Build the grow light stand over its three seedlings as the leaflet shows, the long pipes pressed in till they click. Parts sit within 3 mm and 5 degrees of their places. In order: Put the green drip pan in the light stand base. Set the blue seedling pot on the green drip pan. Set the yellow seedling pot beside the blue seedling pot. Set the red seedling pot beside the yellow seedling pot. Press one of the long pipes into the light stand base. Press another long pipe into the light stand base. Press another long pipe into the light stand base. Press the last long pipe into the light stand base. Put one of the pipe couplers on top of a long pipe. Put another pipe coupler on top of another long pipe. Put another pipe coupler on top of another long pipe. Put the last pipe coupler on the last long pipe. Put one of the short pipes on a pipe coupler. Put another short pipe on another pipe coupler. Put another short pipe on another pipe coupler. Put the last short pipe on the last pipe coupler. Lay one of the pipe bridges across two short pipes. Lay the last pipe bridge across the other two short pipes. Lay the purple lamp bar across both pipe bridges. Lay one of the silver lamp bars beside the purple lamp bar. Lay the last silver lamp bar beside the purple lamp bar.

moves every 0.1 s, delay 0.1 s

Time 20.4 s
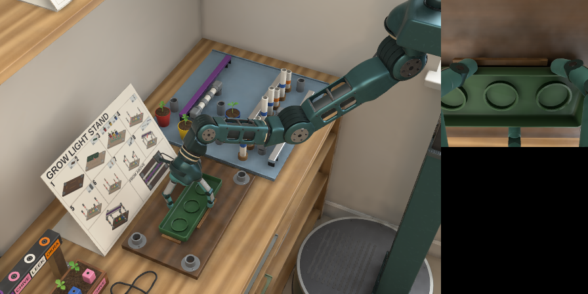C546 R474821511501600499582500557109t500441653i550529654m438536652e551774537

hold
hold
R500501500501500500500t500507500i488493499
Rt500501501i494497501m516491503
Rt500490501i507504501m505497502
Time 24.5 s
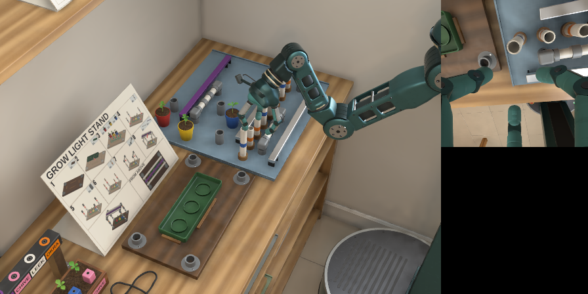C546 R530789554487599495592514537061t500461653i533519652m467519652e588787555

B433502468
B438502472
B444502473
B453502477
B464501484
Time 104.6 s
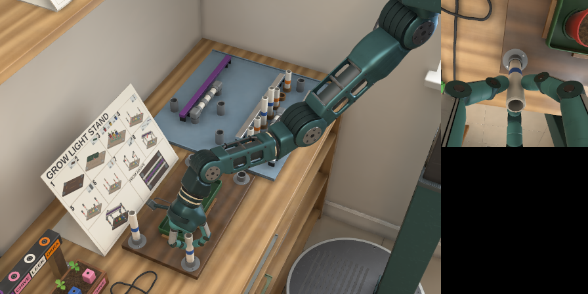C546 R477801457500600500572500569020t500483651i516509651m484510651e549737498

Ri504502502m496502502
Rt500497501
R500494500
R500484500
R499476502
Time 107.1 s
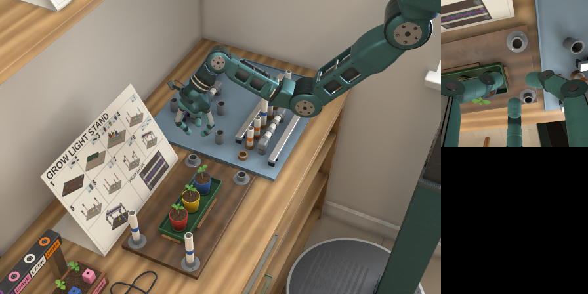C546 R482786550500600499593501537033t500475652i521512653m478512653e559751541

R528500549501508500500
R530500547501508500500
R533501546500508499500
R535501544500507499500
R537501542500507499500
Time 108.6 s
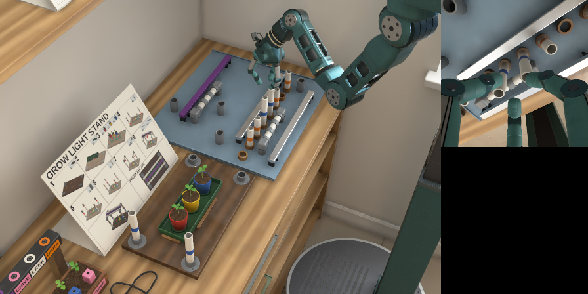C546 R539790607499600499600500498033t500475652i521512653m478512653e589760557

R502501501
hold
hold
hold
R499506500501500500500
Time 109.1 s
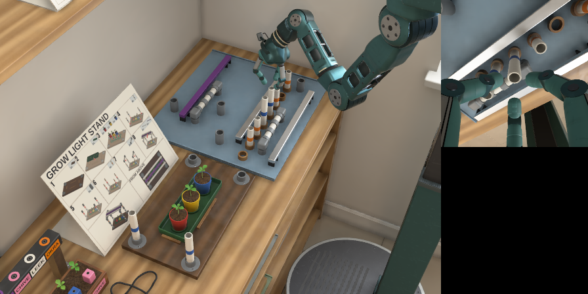C546 R541791609500600499600500496033t500475652i521512653m478512653e590761557

R499512500
R499516499
R499515500
R500515500
R501514500
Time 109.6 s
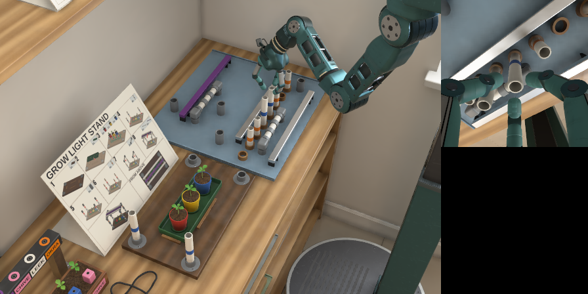C546 R541797609500600500600500496033t500475652i521512653m478512653e591762555

R501513500
R500512500
R499510500
R499507500
R500504500
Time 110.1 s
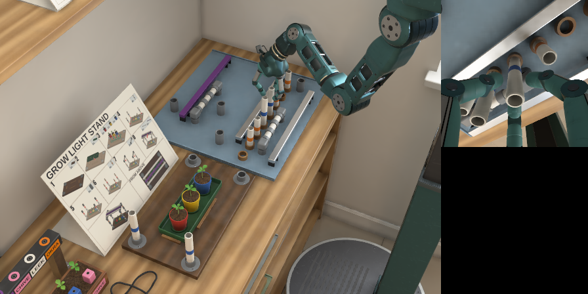C546 R541804609500600500600500496033t500475652i521512653m478512653e592762554

hold
hold
Rt500502501i497498500m503498500
Rt500504501i495497500m505497500
Rt500505500
Rt500506500i495497500m505497500
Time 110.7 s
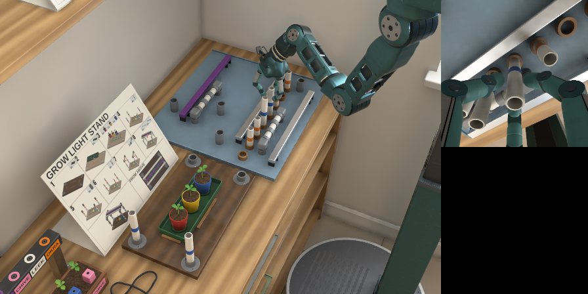C546 R541804609500600500600500496027t500478653i518511653m482511653e592762553

Rt500506500i495497500m505497500
Rt500505500i495497500m505497500
Rt500501499i499499499m501499499
Rt500507496i491495495m508495495
Rt500513493i484491490m516491490
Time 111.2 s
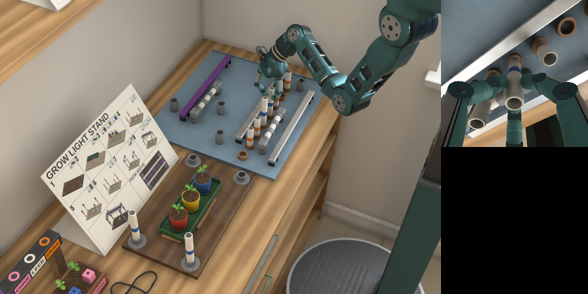C546 R541804609500600500600500496019t500482653i515509653m485509653e592762553

Rt500517492i479488487m521488487
R500499500
R500496500m519489488
R500491500
R500488500
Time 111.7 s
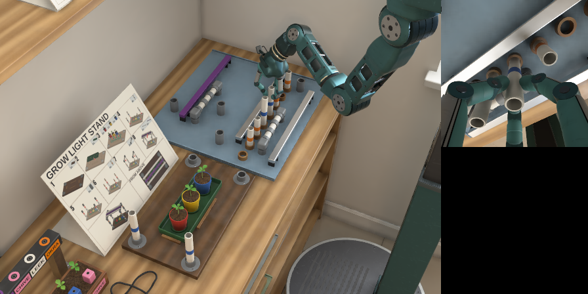C546 R541803609500600500600500496015t500484652i514508652m487508652e592762553

R500486500
R500484500
R500482500
R500488500
hold
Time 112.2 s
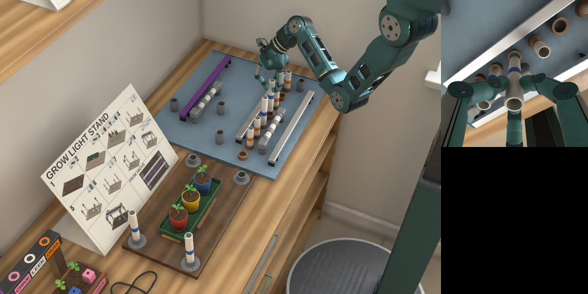C546 R541796609500600500600500496015t500484652i514508652m487508652e591762555

hold
R503487492
R506474482500499500500
R511470470501498501500
R515474460500497500500
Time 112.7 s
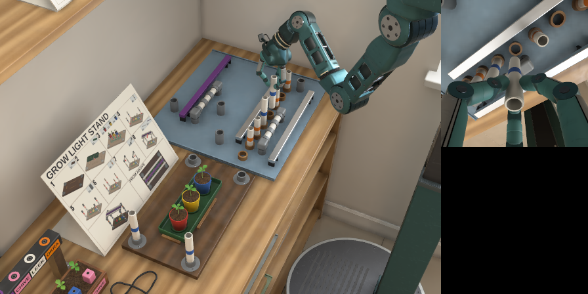C546 R543789604500600501600500497015t500484652i514508652m487508652e591762554

R517479453500496500500
R516482450499495499500
R509487451499493499500
R497492457499490500500
R481501475499489500500
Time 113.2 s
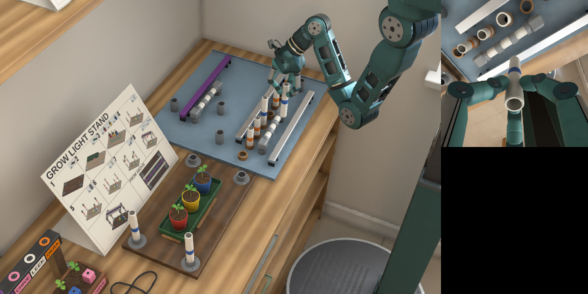C546 R549779580500600501600500507015t500484652i514508652m486508652e596766543

R468507490499489500500
R460507486499486500500
R460505470500483500500
R462505458500481501500
R466507453500480501500
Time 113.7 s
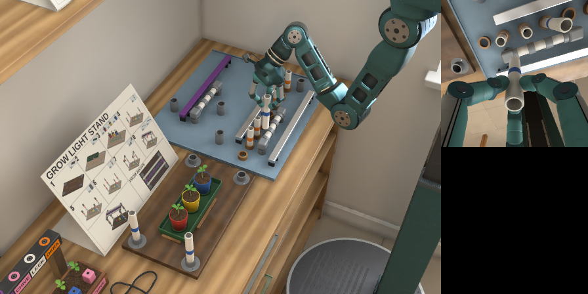C546 R532782568500600501595500531015t500484652i514508652m487508652e591765542

R470509452500481501500
R473511453500482501500
R478513455499483501500
R482514457499484501500
R487516462499487501500
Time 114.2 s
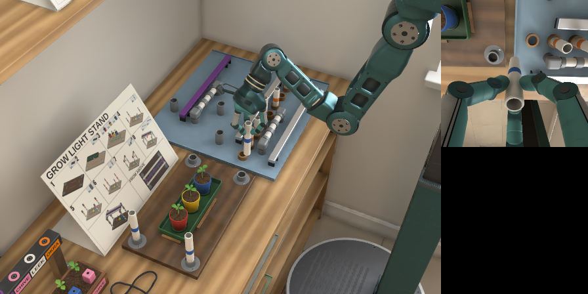C546 R518787544499600500580501560015t500484652i514508652m487508652e585765536

R491517469499490501500
R495512482499494501500
hold
hold
hold
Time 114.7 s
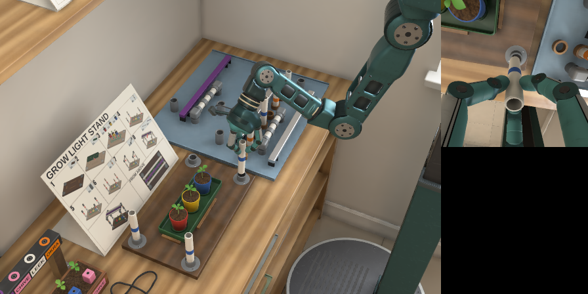C546 R514793533498600500572502570015t500484652i514508652m487508652e585765533

hold
R500500500
R500502500
R500504500
R501506501500500499500
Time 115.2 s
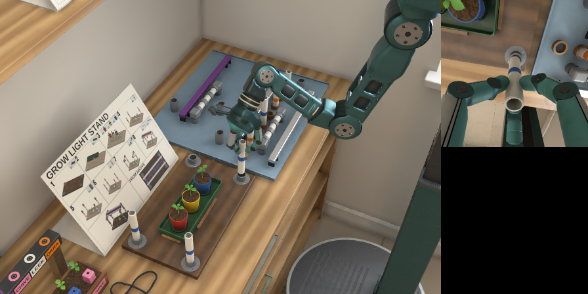C546 R514793534498600499572502570015t500484652i514508652m487508652e586765533

R501506501
R501505501
R500505500
R500506500
R500506500
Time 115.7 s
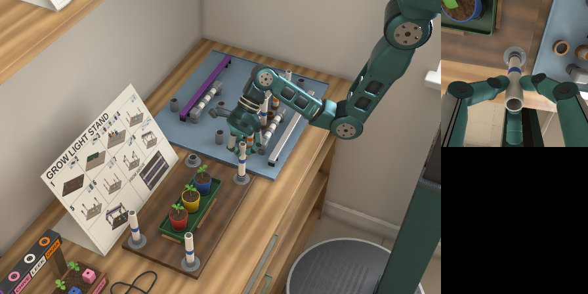C546 R514796534499600499572501570015t500484652i514508652m487508652e587765533

R500505500
R500505500
R500505500
R500505500
R500505500
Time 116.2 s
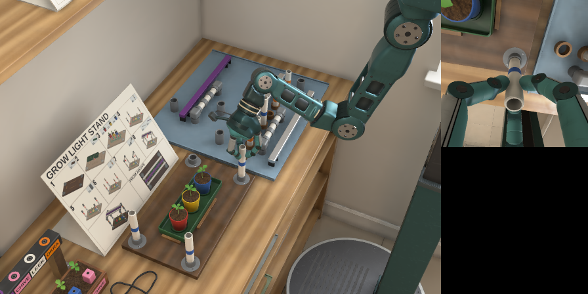C546 R514799534499600499572501570015t500484652i514508652m487508652e588765532

R500506500
R500506500
R500505500
hold
hold
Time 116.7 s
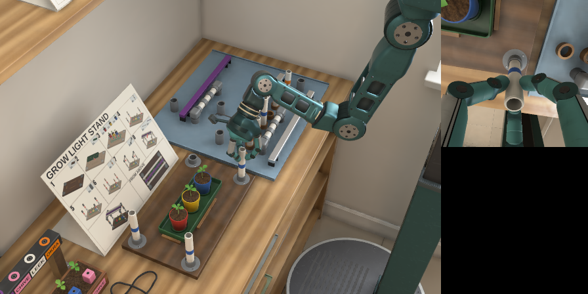C546 R514801534498600499572502570015t500484652i514508652m487508652e588766532

Rt500520488i475485482m524487484
R500503500t500533477i462477464m538478466
R500506500t500541465i454473445m545474448
R501508500
R501508500m545474449
hold
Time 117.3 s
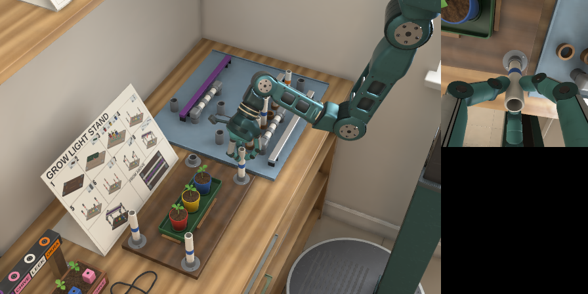C546 R514802534498600499572502570013t500485651i513508651m488507651e589766532

Rt500540467
hold
R501508500
R501511500
R501515500
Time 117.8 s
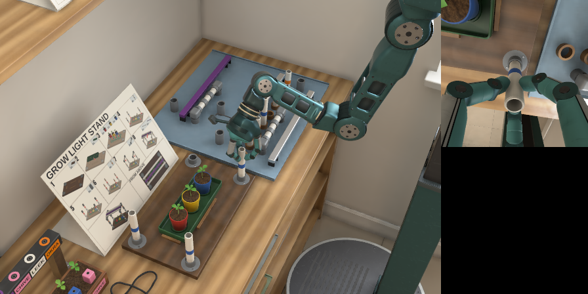C546 R514802534498600500572502570013t500485651i513508651m488507650e589766532

R501515500i454474447m545474448
hold
hold
R500510500
R501505500
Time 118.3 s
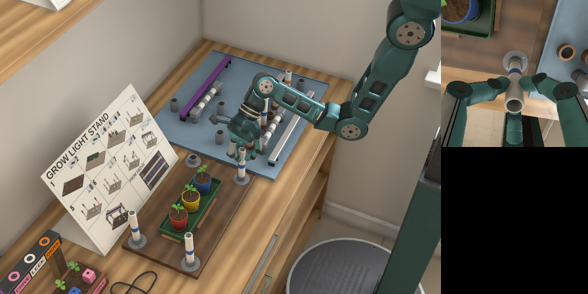C546 R514802534497600499572503570013t500485650i513508651m488507650e589766532

R500501500
R500497500
hold
R500497500
hold
